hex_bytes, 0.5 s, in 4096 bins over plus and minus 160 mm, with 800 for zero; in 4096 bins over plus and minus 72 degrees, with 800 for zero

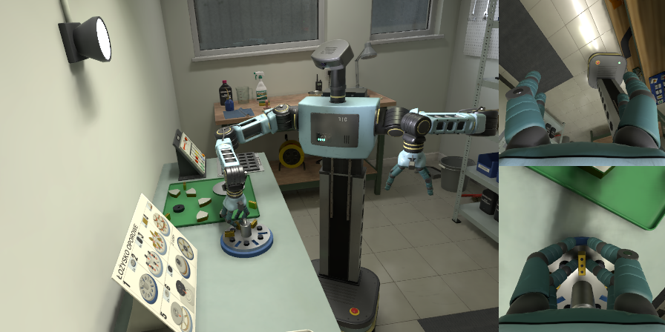R -114 730 1168, -9 98 19, 85 -3 52, 15, tips 19 -16 131, 19 15 131, -19 12 129, -19 -12 129. L 497 575 1058, 0 100 0, -91 0 42, 112, tips 19 66 131, 19 -66 131, -19 -66 131, -19 66 131. Base. Camera 783, -3 40 92, 100 8 0

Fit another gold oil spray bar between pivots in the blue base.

8FC8046A27FC801815C748007BF8008008417FF80086E81C800793815800800800800800800000800800800800800800800800800800800800800800800
